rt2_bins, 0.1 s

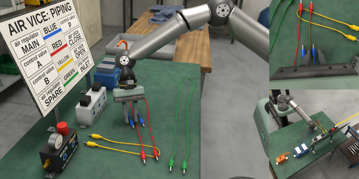R 627 178 24, -18 33 -93, 89 47 0, 24. Camera 451 863 567, 20 -84 -50, -97 -24 1

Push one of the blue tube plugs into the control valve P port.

0 128 128 127 128 128 128 200
